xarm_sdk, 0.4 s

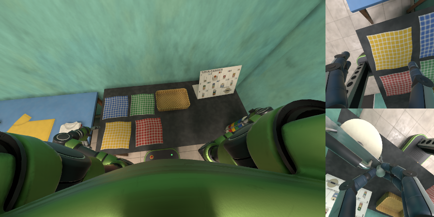R 285 -615 290, 0 0 -100, -64 76 0, 8, tips 0 -14 144, 12 11 146, -12 12 146. L 298 471 229, 0 0 -100, 94 -35 0, 126, tips 0 75 145, 12 -74 147, -12 -74 147. Base. Camera 93 -7 1027, 43 -5 -90, -11 -99 0
right.set_servo_cartesian([284.8, -615.4, 289.7, 179.9, -0.1, -139.9])
right.set_gripper_position(57)
right.move_thumb(0.0, -14.2, 144.0)
right.move_index(11.5, 11.0, 146.0)
right.move_middle(-11.5, 11.8, 146.3)
left.set_servo_cartesian([298.1, 470.8, 229.1, 180.0, 0.0, 69.8])
left.set_gripper_position(850)
left.move_thumb(0.0, 75.2, 145.4)
left.move_index(11.5, -74.1, 146.5)
left.move_middle(-11.5, -74.1, 146.5)
base.move(0.0, 0.0, 0.0)

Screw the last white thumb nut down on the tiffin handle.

right.set_servo_cartesian([284.1, -615.6, 290.0, 179.9, 0.0, -139.8])
right.set_gripper_position(112)
right.move_thumb(0.0, -18.7, 144.3)
right.move_index(11.5, 15.5, 146.1)
right.move_middle(-11.5, 16.2, 146.3)
left.set_servo_cartesian([297.9, 470.8, 229.2, 180.0, 0.0, 69.8])
base.move(0.0, 0.1, 0.0)
